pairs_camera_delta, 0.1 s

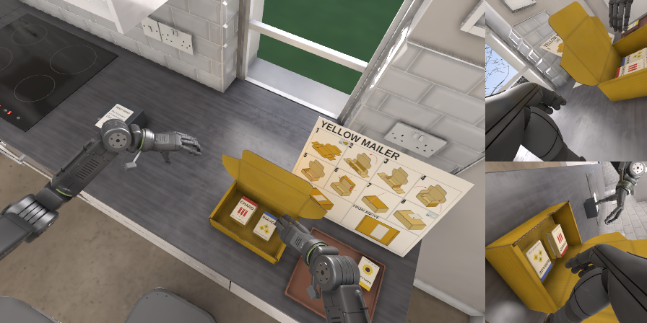R 141 203 736, 22 6 97, -85 -48 22, 80, tips 13 -7 104, 17 85 106, 3 86 105, -10 86 102, -24 84 88. L -181 -14 814, 29 42 86, -94 30 17, 81, tips 13 10 103, 18 -88 105, 4 -89 105, -10 -90 102, -24 -88 85. Base. Camera 844, 5 -49 -87

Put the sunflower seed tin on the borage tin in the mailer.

R: position x=+57 y=+32 z=-16 rotation rx=-0.5 ry=+0.5 rz=+0.5 grip=-1 thumb thumb_x=+0 thumb_y=+0 thumb_z=+0 index index_x=+0 index_y=+0 index_z=+0 middle middle_x=+0 middle_y=+0 middle_z=+0 ring ring_x=+0 ring_y=+0 ring_z=+0 little little_x=+0 little_y=+1 little_z=+0 | L: position x=+0 y=+0 z=+0 thumb thumb_x=+0 thumb_y=+0 thumb_z=+0 index index_x=+0 index_y=-1 index_z=-1 middle middle_x=+0 middle_y=+0 middle_z=-1 ring ring_x=+0 ring_y=+0 ring_z=+0 little little_x=+0 little_y=+0 little_z=+0 | base forward=+0 left=+0 turn_left=+0.0
